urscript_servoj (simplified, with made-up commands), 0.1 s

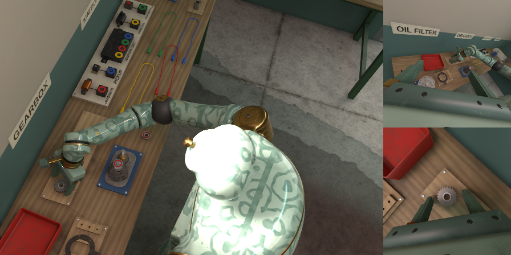R joints 67 9 -72 73 -144 84 -30, 547 33 31, 18 32 -93, 89 -45 1, 70. L joints -25 55 85 142 -94 96 -17, 295 354 373, 73 -49 -47, -44 -87 24, 110. Torso joints 353. Base. Camera 94 458 1378, 10 -52 -85, -91 -40 14
right: servoj([1.1704, 0.1637, -1.2589, 1.2672, -2.5147, 1.4657, -0.5206])
right: rq_move(92)
left: servoj([-0.4352, 0.9611, 1.4795, 2.4820, -1.6443, 1.6808, -0.2955])
left: rq_move(0)
set_torso([0.353])
set_base([0.000, 0.000, 0.0000])

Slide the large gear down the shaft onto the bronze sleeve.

right: servoj([1.1702, 0.1591, -1.2787, 1.2492, -2.4978, 1.4354, -0.5119])
set_base([0.000, 0.000, -0.0002])
